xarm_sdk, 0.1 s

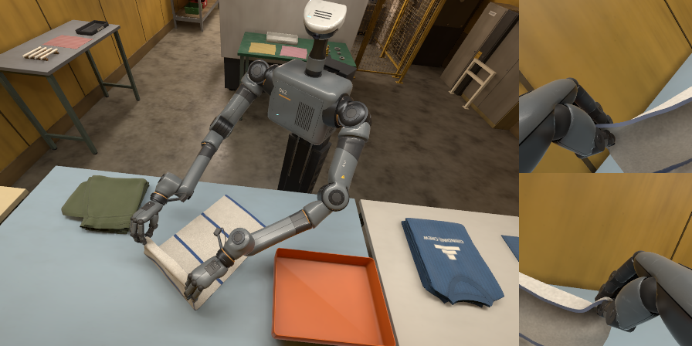R 797 -119 144, 51 38 -77, 83 1 56, 0, tips 16 43 122, 24 55 125, 6 55 124, -13 49 121. L 797 135 147, 56 -9 -83, -83 -1 -56, 0, tips 15 -40 123, 24 -50 125, 6 -53 126, -13 -47 121. Base. Camera 865 398 959, -55 -40 -74, -65 75 8
right.set_servo_cartesian([796.7, -119.0, 144.3, 144.2, -18.1, 103.3])
right.set_gripper_position(0)
right.move_thumb(16.3, 43.3, 121.5)
right.move_index(24.2, 54.8, 124.6)
right.move_middle(5.6, 55.0, 124.1)
right.move_ring(-12.8, 49.5, 121.1)
left.set_servo_cartesian([796.6, 135.4, 146.9, -146.0, -4.4, -92.6])
left.set_gripper_position(0)
left.move_thumb(15.2, -39.9, 123.2)
left.move_index(23.7, -50.1, 124.8)
left.move_middle(5.6, -52.9, 126.2)
left.move_ring(-12.6, -47.5, 121.0)
base.move(0.0, 0.0, 0.0)

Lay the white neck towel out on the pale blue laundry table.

right.set_servo_cartesian([796.4, -118.9, 145.1, 144.1, -18.1, 103.3])
right.move_thumb(22.4, 75.1, 103.3)
right.move_index(22.3, 32.6, 113.6)
right.move_middle(5.6, 43.6, 119.2)
right.move_ring(-12.9, 49.4, 121.1)
left.set_servo_cartesian([796.1, 135.7, 147.2, -146.0, -4.4, -92.6])
left.move_thumb(22.7, -77.1, 102.3)
left.move_index(21.8, -25.8, 112.0)
left.move_middle(5.6, -37.5, 117.8)
left.move_ring(-12.2, -47.4, 121.0)
base.move(0.2, 0.0, 0.0)
